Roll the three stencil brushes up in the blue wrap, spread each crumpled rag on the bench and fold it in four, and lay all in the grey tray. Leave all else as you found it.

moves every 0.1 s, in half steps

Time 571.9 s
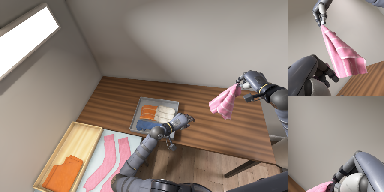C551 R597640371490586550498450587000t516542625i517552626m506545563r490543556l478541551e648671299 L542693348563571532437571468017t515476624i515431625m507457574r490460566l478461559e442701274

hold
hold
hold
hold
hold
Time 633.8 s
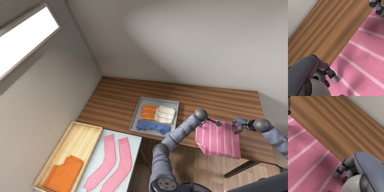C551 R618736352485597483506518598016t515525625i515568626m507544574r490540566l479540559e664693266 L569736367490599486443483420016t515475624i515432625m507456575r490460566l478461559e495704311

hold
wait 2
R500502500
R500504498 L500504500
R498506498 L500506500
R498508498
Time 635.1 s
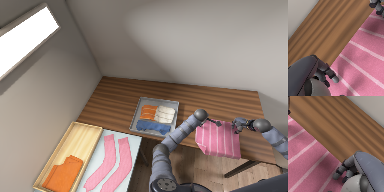C551 R618736353485598484506517598014t515525625i516565625m507544574r490540566l479540559e663694267 L569736367490599487443483420015t515475624i516433625m507456575r490460566l478461559e496704311

R505506518i499506501 L502506512i499497501
R505506520 L501506514
R505506518i499507502 L501506514i499494501
R503508516i499508502 L502506512i498493501
R504508512 L502506508i498492501
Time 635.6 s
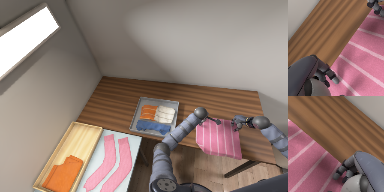C551 R619736358485598484506517598014t515525625i515565625m507544574r490540566l479540559e662693270 L570736370490599486443483420014t515475624i515435625m507456575r490460566l478461559e497703312

Ri499509502
Ri498510502 L500508504i499492501
hold
Ri498510501 Li499492501
Ri499510501 Li499492502
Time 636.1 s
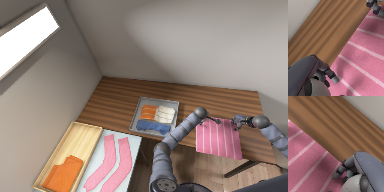C551 R619736358485598485505516599015t515525625i515567626m507544574r490540566l479540559e661693270 L570736370491599487443484420015t515475624i515433625m507456575r490460566l478461559e497703312

Li499491502
Ri499510501
hold
hold
R502500500 L500500502
R502490500 L500488500
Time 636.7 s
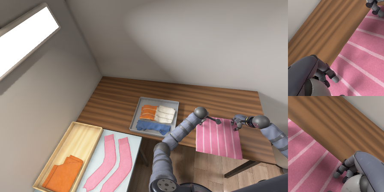C551 R619736358485598484506517598017t515525624i515571626m507544574r490540566l479540559e661693270 L570735370491599487443484420017t515475624i515430626m507456575r490460566l478461559e497703313

R500478496504502498500 L498478496504498498500
R497468486512502496500i500499500 L494468488510498494500i500502499
R495468464522500495500i501493499 L487468467518496489500i501506499
R494474448528500495500i501492499 L480472449525494485500i501506499
R491480432530502495500 L474480433529494485500
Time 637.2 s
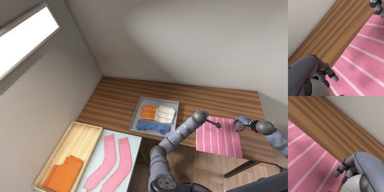C551 R619729352488599498507502600017t515525625i515571626m507544574r490540566l479540559e667693261 L568729365498600499445498417017t515475624i515430626m507456575r490460566l478461559e490707307

R489482422532502493500 L469484423529494485500
R487486415532502493500 L467488419529494483500
R487490413532500493500 L469490419527494483500
R487496421530500493500 L473496425527494485500
R487502429530502493500 L478502433529492485500
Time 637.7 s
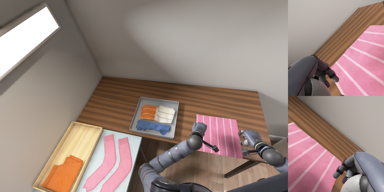C551 R616725332494596528507473596016t515525625i515569625m507544574r490540566l479540559e673694236 L560725345512596525452527417016t515475624i515431626m507456575r490460566l478461559e473716286

R488506438532502493500e497500414 L480506439529492483500
R488508440532502493500 L482508441527494483500
R486510439532502493500 L482510443527494485500e458500404
R486512441532502493500 L482514447529492485500e466496401
R488516446532502491500 L484516449531492483500
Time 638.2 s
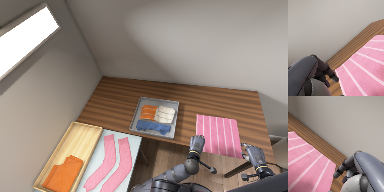C551 R614727318499585552507448585016t515525625i515569625m507544574r490540566l479540559e669695212 L556726332522585547462552424016t515475624i515431626m507456575r490460566l478461559e462717260

R490520448532502491500 L486520451529494485500
R492520458526500493500 L489518462523496487500
R491516470518500495500 L493516472516496491500
R496510488510500498500 L496510488
R500504498
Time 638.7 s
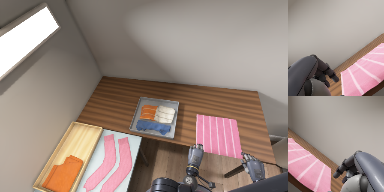C551 R611731307504571570505429571016t515525625i515569625m507544574r490540566l479540559e662695198 L554730322528571564472570435016t515475624i515431626m507456575r490460566l478461559e460715240

R500500500 L500500502502500500500
hold
hold
R500510500t500499500i500501500 L504514496t500501500i500499500
R502524500 L506530492
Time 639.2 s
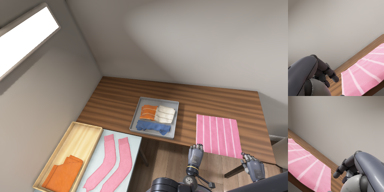C551 R611731307504571571505429571016t515525625i515569625m507544574r490540566l479540559e662695198 L554730322528570565472571435016t515475624i515431626m507456575r490460566l478461559e460715240

R502534500 L504538494
R500538500 L502540498
R500534500 L500534500
R500528502498500500500 L500528500498500502500
R500520502 L500518500
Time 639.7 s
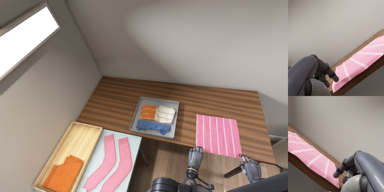C551 R612740307504571570505430571018t515524625i515570625m507544574r490540566l479540559e659698198 L555741321528571565472571435017t515476624i515430626m507456575r490460566l478461559e462715239

R500512502t501504500i500496500 L500510502500500500500t500496500i500505500
R500504502502500498500t501507499i501494499 L502506504508500496500
R500500504508500498500t500503500i500496500 L502504506514500493500t500497500i500504499
R502500506512500500500t500504500i500494500 L502502506516500493500t501488497i502515496m500500498r500499498l500499499
R502498504514500501500i500491500 L502500506514500495500t500496500i500502499m499500500r500499500l500500501
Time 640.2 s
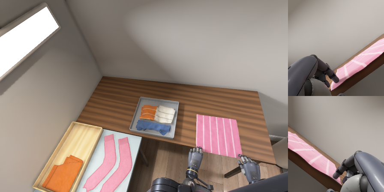C551 R612741308504567574504426567011t515529624i515567626m507544574r490540566l479540559e658699198 L555741322530564571475577441010t515470624i515434625m507456574r490460565l478461559e462716240

R500496502t500504500i500494500 L502496504502500498500i500499500r500500501
R498494500500500500500t500504500i501493500 L502494502492500504500t499501502i499496501m500500501l501500501
R500494500494500500500t500504500i501492499 L502492502490500504500t500498501
R500492500494500500500t500504500i501492499 L500492500492500504500t500496500
R500492500494500500500t500504500i501492499 L500492500494500504500t500494500
